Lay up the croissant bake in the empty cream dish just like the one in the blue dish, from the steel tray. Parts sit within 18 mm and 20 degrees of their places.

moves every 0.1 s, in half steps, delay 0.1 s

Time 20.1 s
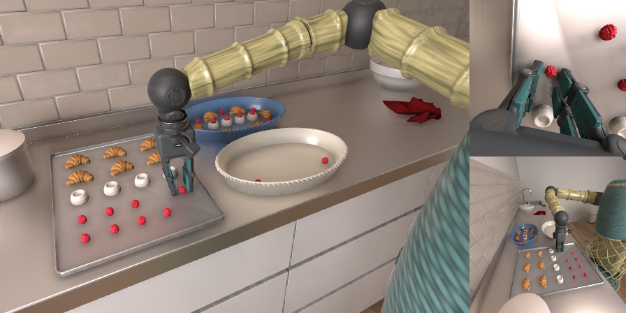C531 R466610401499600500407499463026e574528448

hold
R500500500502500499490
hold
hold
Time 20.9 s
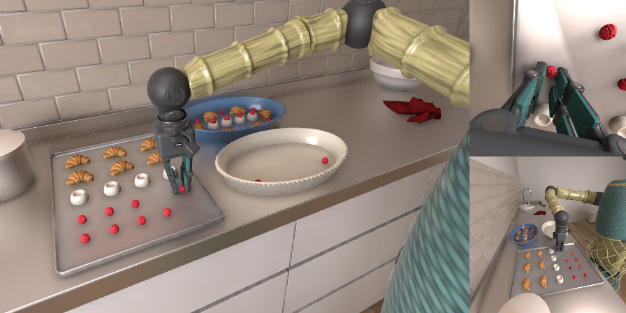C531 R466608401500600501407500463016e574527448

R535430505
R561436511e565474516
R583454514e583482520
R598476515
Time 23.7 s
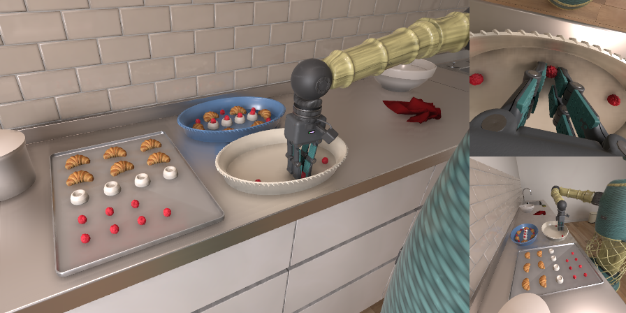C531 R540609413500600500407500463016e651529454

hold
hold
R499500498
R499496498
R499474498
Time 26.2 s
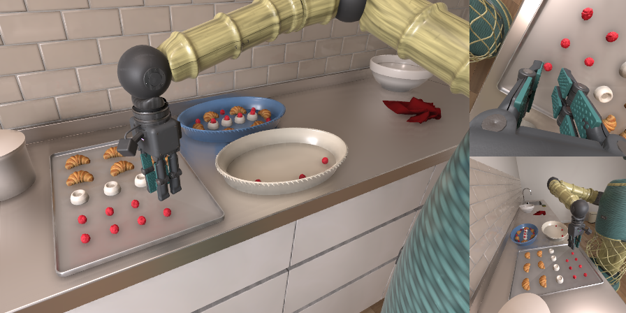C531 R460595376501600500431501572026e563511438

R463530483501520504500
R485520494501510502500
hold
hold
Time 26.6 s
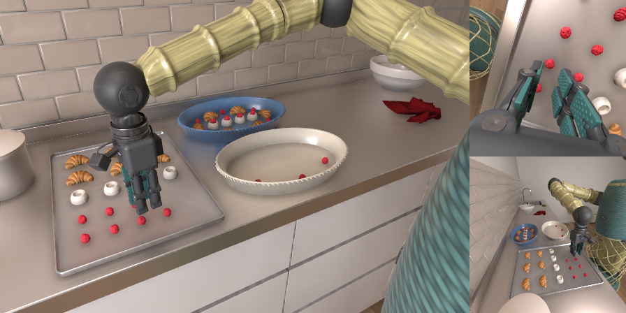C531 R453600373501600500441500581026e553513433

hold
R502522499
R502544499
R500552500498500501500
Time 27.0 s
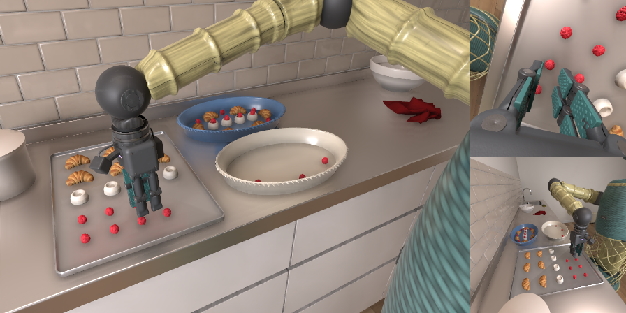C531 R453603373500600501441500581026e553514433

R500542500
R502524499
R502508499
R499502498
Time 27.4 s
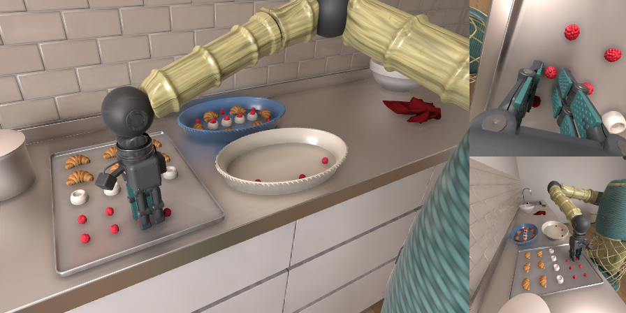C531 R453610373500600500441500581026e552518434

R500500500500500500490
R500500500
hold
hold
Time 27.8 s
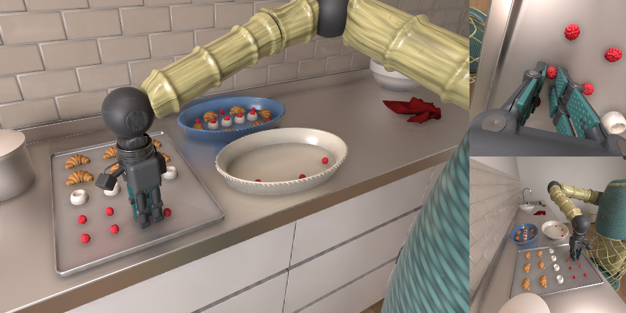C531 R453610373500600500441500581016e552519434

R499496498
R500476500
R503452503500502500500
R519434519500516500500
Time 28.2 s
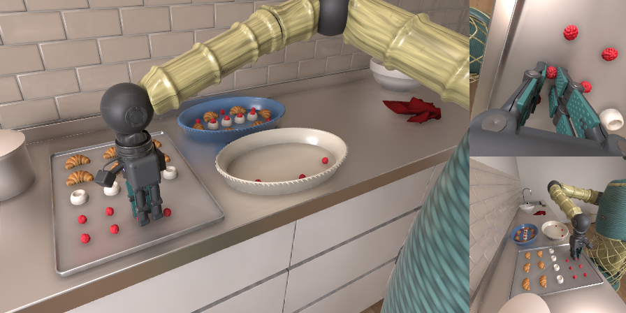C531 R453607373500600500441500581016e552518434

R538430536500530500500
R557444555500536500500
R569466567500536500500e586476534
R576482574500538500500e595484537
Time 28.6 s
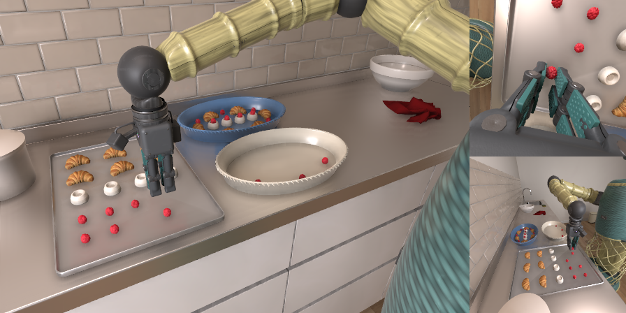C531 R462594382499600500459500591016e563509437

R578494573499538498500e592490534
R578498573501538497500e591494531
R576498574501538497500e591494526
R576500574500536500500
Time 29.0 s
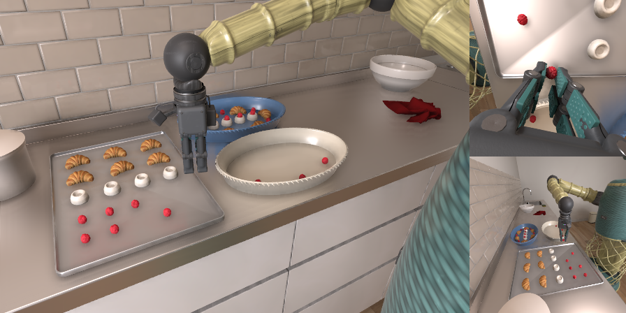C531 R479593398500600500487500599016e583506445

R576500575500536500500
R576500574499536498500
R575500572501538497500
R575500572502538499500
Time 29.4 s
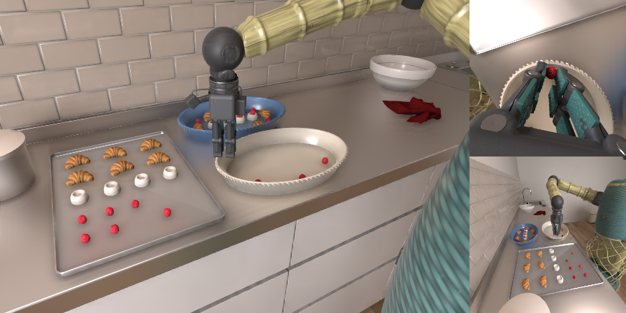C531 R495593415500600499514501599016e604505450

R576498574500538500500e593508506
R578502573499538498500e592512505
R575506572501536497500e587512502
R572508570502536499500
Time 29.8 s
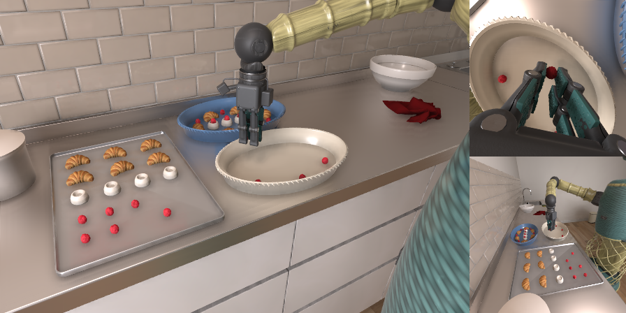C531 R511593431500600499541501591016e624507451

R566510564502534499500
R550516548502526499500
R532522531499518498500
R513516514499510498500
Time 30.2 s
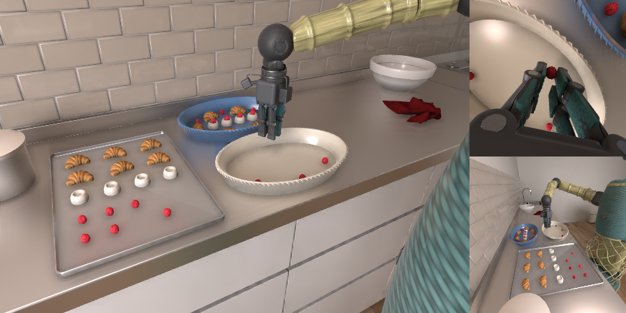C531 R524596443499600500560501580016e640509451

hold
hold
hold
hold
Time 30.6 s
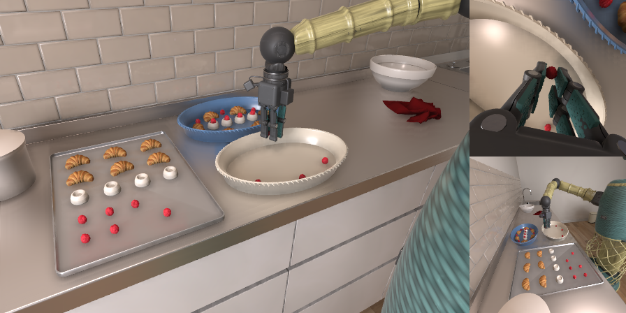C531 R525597444500600500563500578016e641510451

R499524498
R499548498
R498558501
R498546501
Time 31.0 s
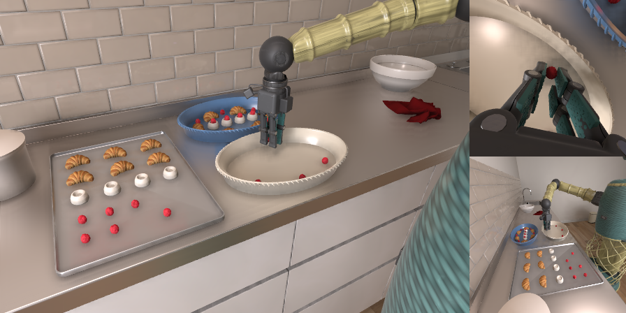C531 R525604444500600500563500578016e640512452

R499528498
R499508498502500499506
hold
R500500500
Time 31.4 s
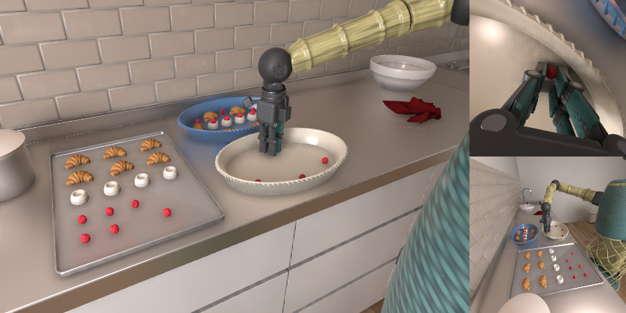C531 R525609444501600500563500578020e638514453

hold
R500496500
R499474498e510498499
R496450495
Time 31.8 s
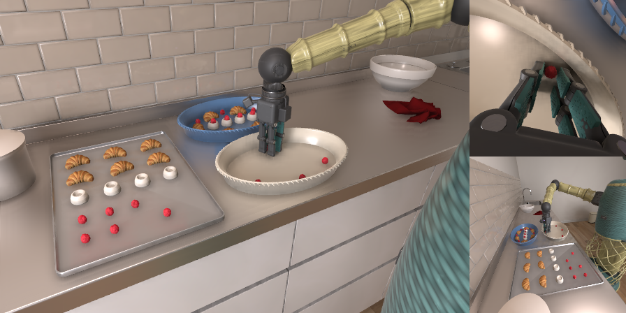C531 R525609445501600500563499578022e638514453

R483432487
R463428472500500500478
R440448453
R423472440
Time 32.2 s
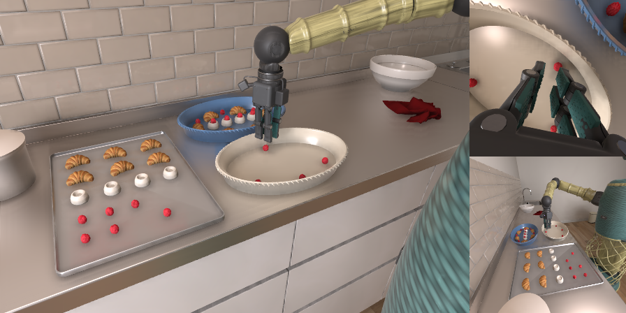C531 R520595441500600500563500578012e637509451

R414490434
R412496433e402488497
R414498432
R414498432
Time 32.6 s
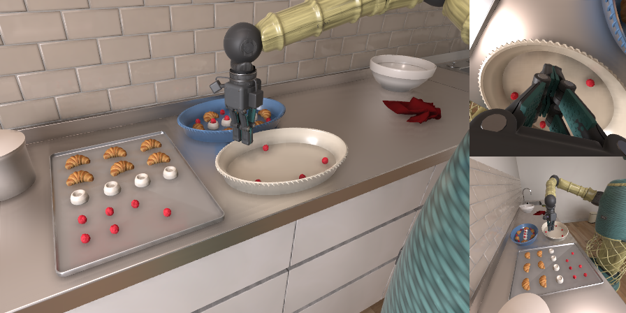C531 R502593426501600500563499578000e618504450

R414500432
R414500432
R414500434
R414500434e406502477
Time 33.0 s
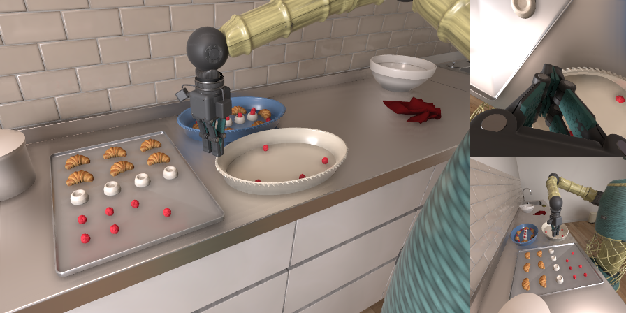C531 R483593412501600500563499578000e596501447

R414500434e407508475
R414500432501500502526
R416504433
R416506433
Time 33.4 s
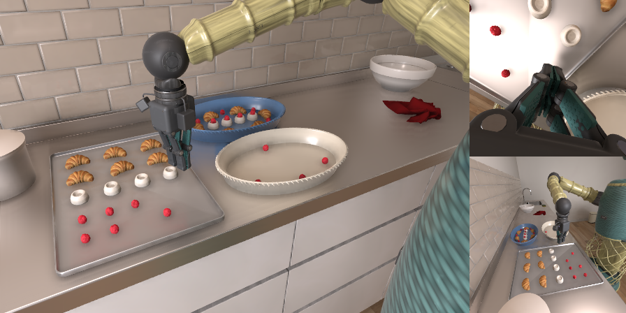C531 R465593397501600500563499578008e575502440

R417514437
R426520443
R447526457
R471528476
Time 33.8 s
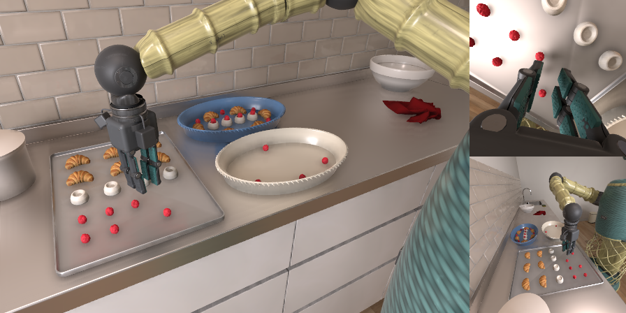C531 R449596384501600500563499578026e555504431

R489520493
hold
hold
hold
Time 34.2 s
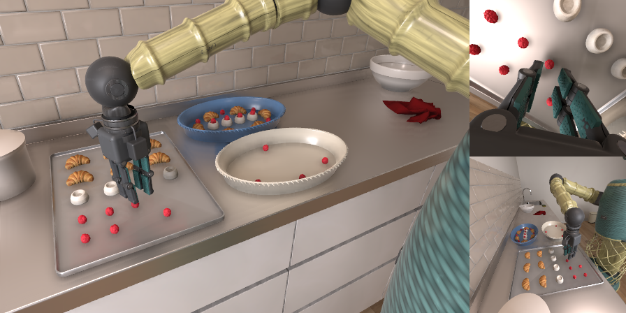C531 R446600382501600500563499578026e551506429

hold
R500500500
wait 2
R500522500
R500544500
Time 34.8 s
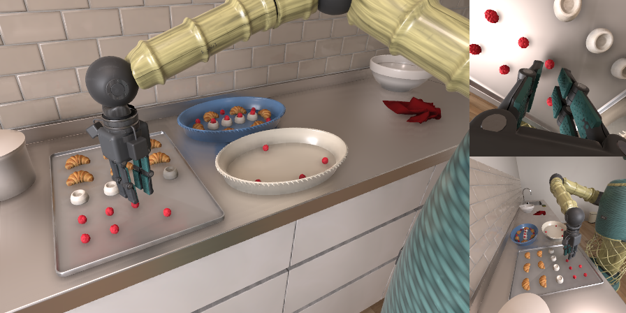C531 R446600382500600500563500578026e551506429

R499550498
R499542498
R501524497
R502508499
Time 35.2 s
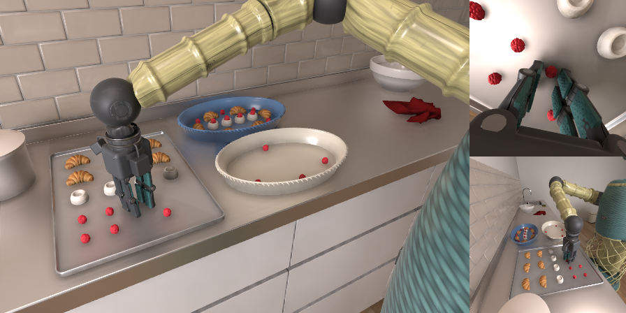C531 R446610382501600500563499578026e549511429

R500502500
hold
R499500498500498500490
hold
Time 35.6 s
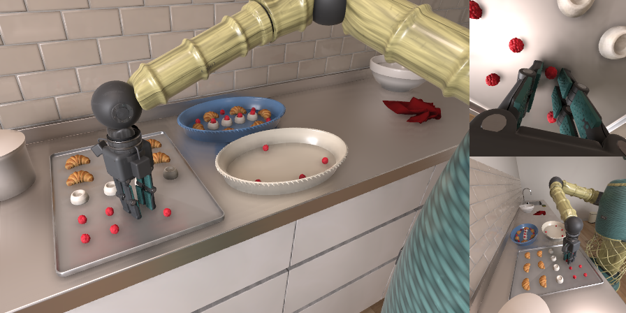C531 R446610382500600500563500578026e548511429

hold
hold
R500494500
R500474500
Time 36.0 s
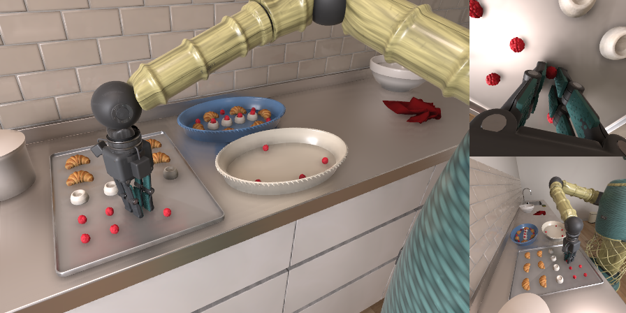C531 R446610381500600500562500578016e548512429

R503452503500502500500
R522434514500506500500
R545430527500510500500
R567446543500512500500
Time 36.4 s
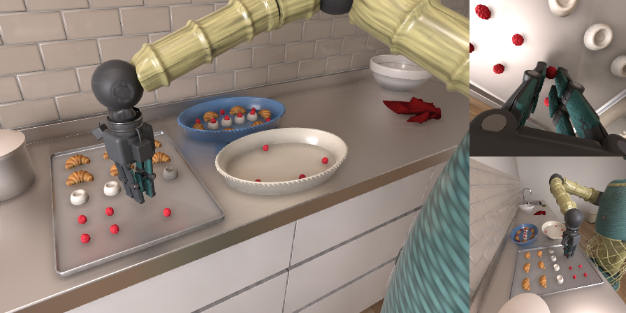C531 R449599384500600500565500576016e552506430

R583468552500512500500e590480541
R591484556500512500500e597486543
R593492557500512500500
R593496555499512498500
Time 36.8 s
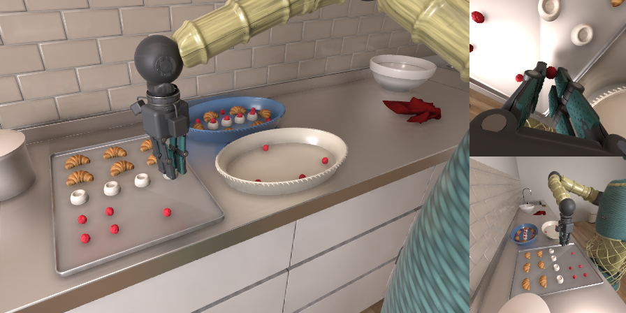C531 R467593395499600500571500570016e571500438

R590500554499512498500
R591502556499512498500
R591500558499512498500
R591498558499512498500e602506520
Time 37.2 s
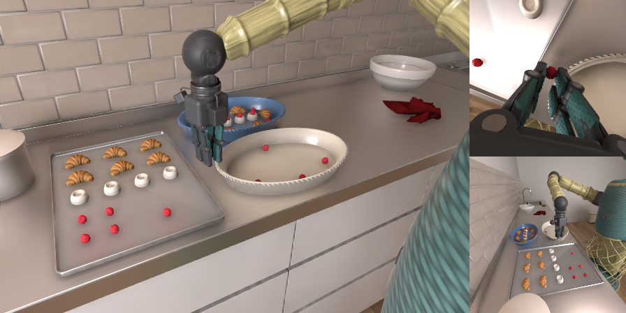C531 R486593407500600500577500564016e592498444

R591500556499514498500e603510518
R593502555500514500500e606508513
R593500555502512499500e604506507
R593500555501512497500e602510503
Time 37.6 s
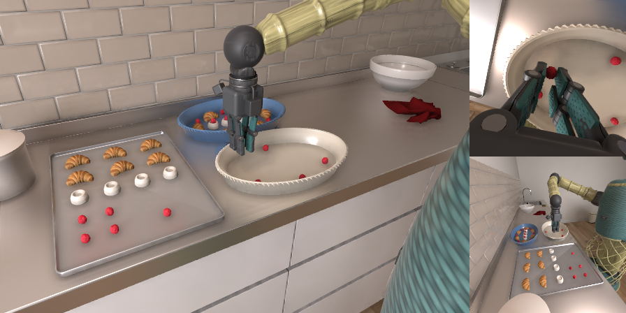C531 R506593420499600500583501556016e615499449

R591500556499512498500e601514499
R589500556499512498500e602516497
R589500556499512498500e601520493
R590502554501512497500e600522489
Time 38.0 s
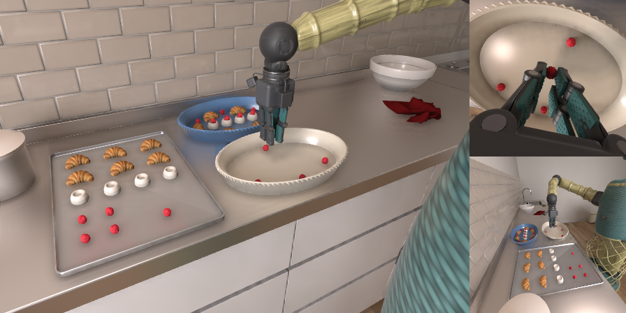C531 R525593432499600500588501548016e638503449

R591504556502512499500
R586506553500512500500
R580512549499512498500
R559518537501510497500
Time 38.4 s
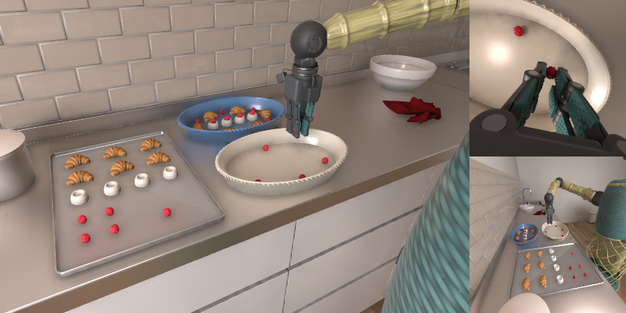C531 R544594444499600499592501540016e660508446

R537520521
R516514509
hold
hold
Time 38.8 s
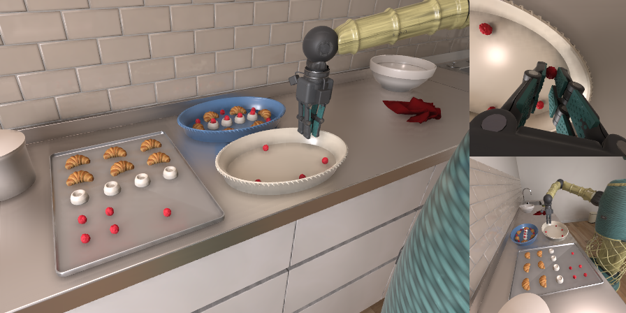C531 R552598449500600500593500537016e669512444

R497498499500502500500
hold
R499500498
hold
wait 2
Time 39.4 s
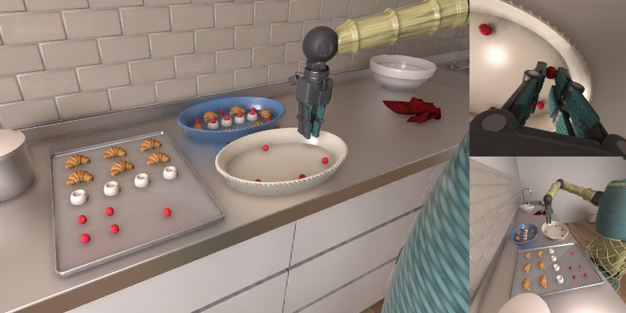C531 R551598449500600500593500536016e669512444

R497498499
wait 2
R499500498
hold
R499514498
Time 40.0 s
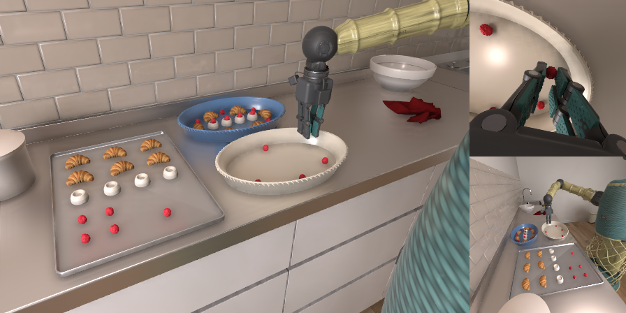C531 R551597448500600500593500536016e668512444

R499538498
R500552500
R498552501e491522510
R498538501e494520508
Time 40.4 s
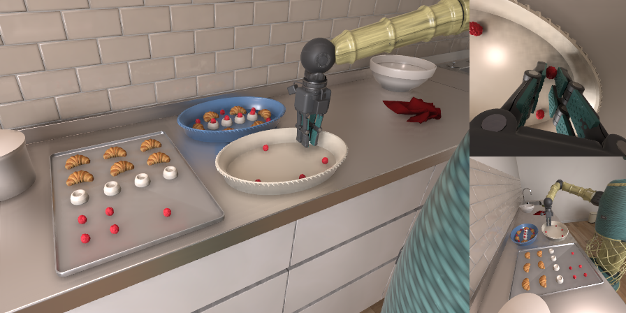C531 R551606449500600500593500536016e667514445

R499518498
R499504498500500500506
hold
hold
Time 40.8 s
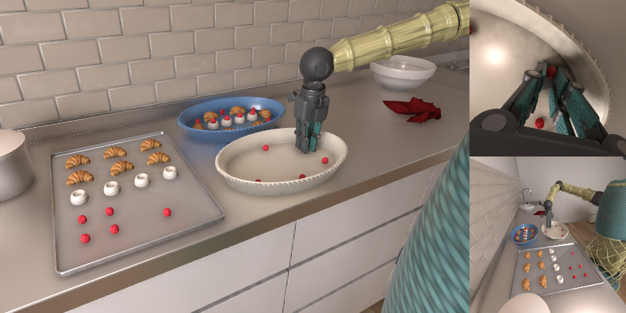C531 R551610448500600500593500536020e666517446

hold
R500486500
R499462498
R489438491
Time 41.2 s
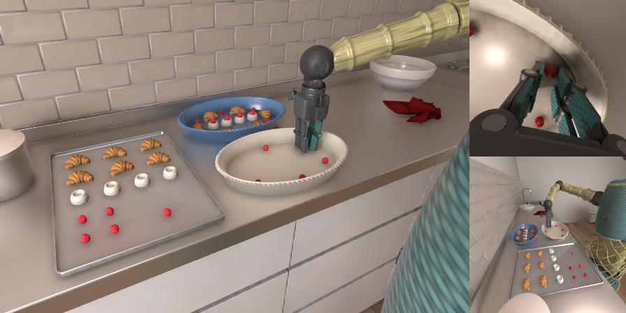C531 R551608449500600500593500536022e666516446

R473428475
R450436460502500499478
R430462443
R417482431e410466516
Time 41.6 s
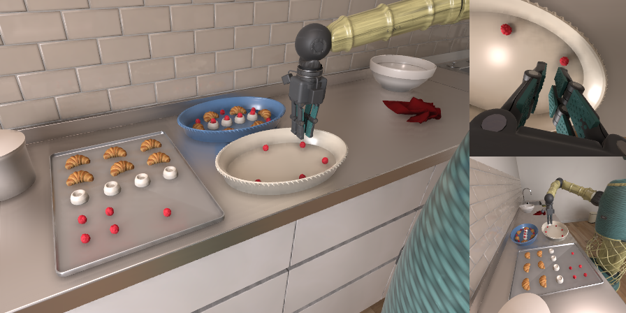C531 R544594442500600501593500536006e663509445

R414494428e402474516
R415498430
R413498430
R413500430
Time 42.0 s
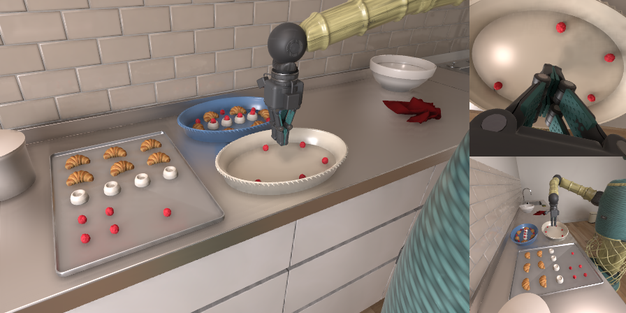C531 R526593427501600501593499536000e642502448

R412500428
R414500428e395486496
R414498428e396490493
R414500428
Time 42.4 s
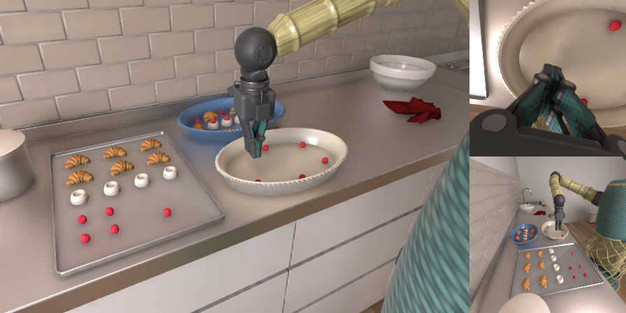C531 R508593411501600500593499536000e618496447

R415500430
R415500430
R415500430
R414502428499500503526e399500471
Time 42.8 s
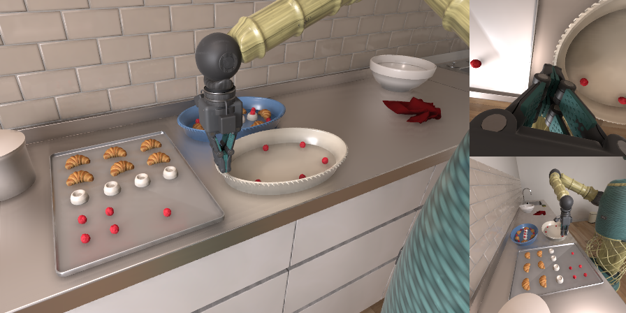C531 R489593396501600500593499536000e595494443

R415506430e401506468
R417510431e402510466
R421516434e406512464
R438524447e422516469
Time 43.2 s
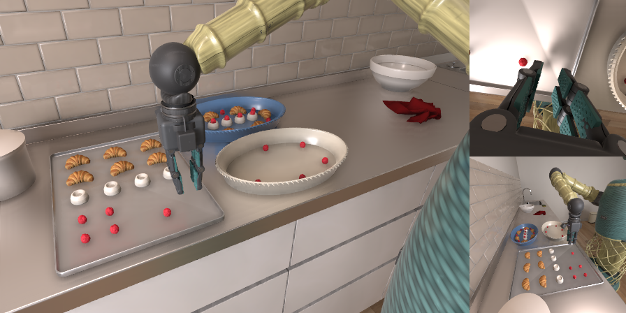C531 R472594380501600500593499536026e573494436

R459530465e447518480
R480524484e471514491
R494512496e491508499
hold
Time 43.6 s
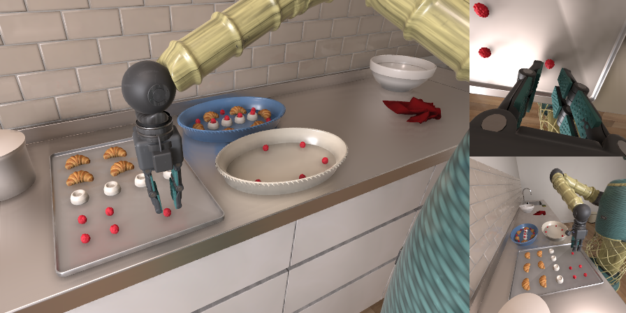C531 R464600374501600500593500536026e560497431

R500500500
hold
R499512498
R499534498
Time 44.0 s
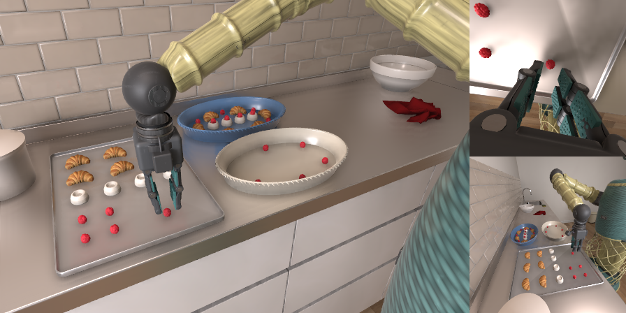C531 R464600374500600500593500536026e560497431

R499546498502498499500
R500544500
R500532500500500500500
R499516498
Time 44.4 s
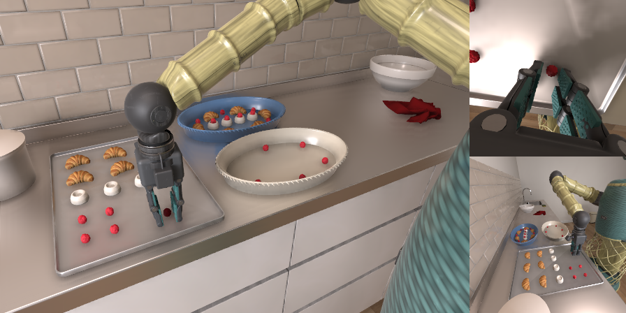C531 R463609373500600500593500537026e557501431

hold
R500500500
R502500499500500500490
hold
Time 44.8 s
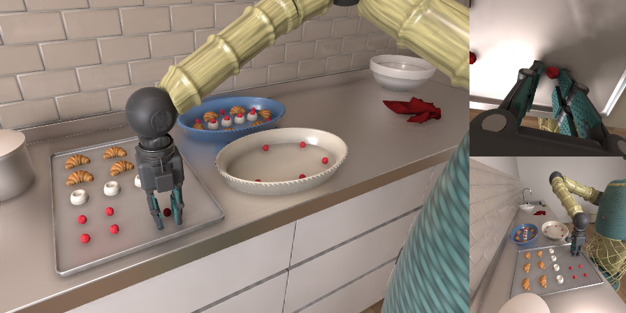C531 R463610373500600500593500537026e556502431

R500500500
hold
R500496500
R500476500
R503454501
